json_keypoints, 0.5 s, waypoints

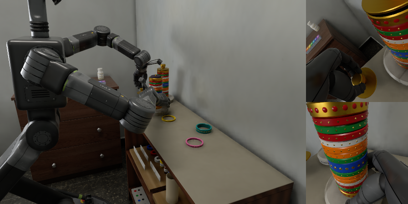R 525 105 46, -2 70 -71, 97 17 15, 96, tips 15 -11 123, 21 105 124, 4 105 125, -13 106 122, -28 102 104. L 507 282 100, 0 0 -100, -17 -99 0, 21, tips 16 -29 124, 21 -64 125, 3 -67 126, -13 -59 121, -28 -61 110. Base. Camera 119 -982 475, 32 89 -34, 94 -34 -1
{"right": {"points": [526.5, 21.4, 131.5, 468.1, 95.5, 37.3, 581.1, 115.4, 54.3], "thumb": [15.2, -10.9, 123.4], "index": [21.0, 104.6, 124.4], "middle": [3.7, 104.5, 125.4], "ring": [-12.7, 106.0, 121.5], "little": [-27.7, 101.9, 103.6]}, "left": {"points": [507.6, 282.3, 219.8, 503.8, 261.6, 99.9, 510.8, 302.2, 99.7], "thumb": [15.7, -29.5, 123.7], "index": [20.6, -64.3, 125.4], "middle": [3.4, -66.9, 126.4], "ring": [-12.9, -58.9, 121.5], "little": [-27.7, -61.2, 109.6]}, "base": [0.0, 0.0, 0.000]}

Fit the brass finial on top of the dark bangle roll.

{"right": {"points": [525.9, 21.5, 127.6, 467.4, 95.2, 33.2, 580.4, 115.2, 50.1], "thumb": [10.7, -10.1, 123.4], "index": [21.1, 104.6, 124.3], "middle": [3.7, 104.5, 125.3], "ring": [-13.7, 102.9, 122.5], "little": [-27.9, 103.3, 102.8]}, "left": {"points": [508.8, 281.1, 342.5, 509.4, 267.8, 222.5, 507.9, 294.3, 222.5], "thumb": [16.7, -53.7, 114.8], "index": [20.6, -49.5, 120.3], "middle": [4.1, -54.2, 121.3], "ring": [-12.9, -59.3, 121.5], "little": [-27.6, -61.6, 109.6]}, "base": [0.0, -0.2, 0.000]}
